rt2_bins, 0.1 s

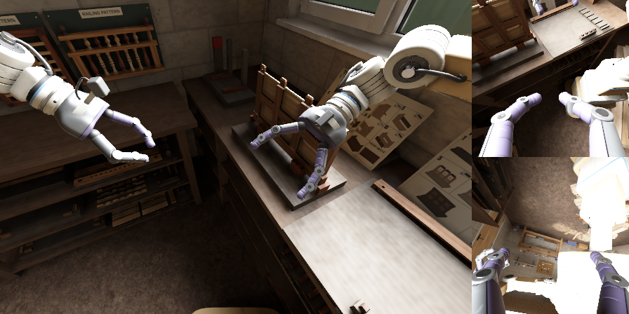R 364 -87 359, -41 72 -56, -78 -60 -20, 124, tips 0 -70 146, 0 70 147. L 396 189 376, 3 -64 -77, -100 0 -4, 26, tips 0 21 146, 0 -21 147. Base. Head 0 46. Camera 97 0 663, 69 0 -72, 0 -100 0

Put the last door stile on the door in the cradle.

0 128 128 118 128 128 128 5 128 128 128 128 128 128 128 129 119 128 128 128 202 128 128 128 128 128 128 128 128 128 128 128
